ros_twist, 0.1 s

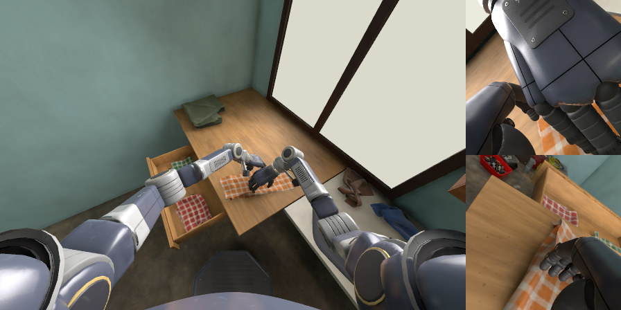R 455 -141 793, 0 0 -100, -29 96 1, 67, tips 15 6 124, 21 87 125, 4 87 125, -12 88 122, -27 90 109. L 547 -114 793, 0 -1 -100, -28 96 -1, 66, tips 15 -6 124, 23 -87 125, 6 -87 125, -10 -40 66, -22 -39 60. Base. Head 0 52. Camera 110 -1 1507, 61 0 -79, 0 -100 0

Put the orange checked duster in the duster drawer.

right_twist: {linear: {x: 0.001, y: 0.003, z: -0.012}, angular: {x: 0.00, y: 0.00, z: 0.00}}
right_gripper: {position: 0.066}
right_thumb: {thumb_x: 0.000, thumb_y: 0.000, thumb_z: 0.000}
right_index: {index_x: 0.000, index_y: 0.000, index_z: 0.000}
right_middle: {middle_x: 0.000, middle_y: 0.000, middle_z: 0.000}
right_ring: {ring_x: 0.000, ring_y: 0.000, ring_z: 0.000}
right_little: {little_x: 0.000, little_y: 0.000, little_z: 0.000}
left_twist: {linear: {x: 0.001, y: 0.000, z: -0.010}, angular: {x: 0.00, y: 0.00, z: 0.00}}
left_gripper: {position: 0.066}
left_thumb: {thumb_x: 0.000, thumb_y: 0.000, thumb_z: 0.000}
left_index: {index_x: 0.000, index_y: 0.000, index_z: 0.000}
left_middle: {middle_x: 0.000, middle_y: 0.000, middle_z: 0.000}
left_ring: {ring_x: 0.000, ring_y: 0.000, ring_z: 0.000}
left_little: {little_x: 0.000, little_y: 0.000, little_z: 0.000}
cmd_vel: {linear: {x: 0.000, y: 0.000}, angular: {z: 0.00}}
head: {pan: 0.00, tilt: 0.00}
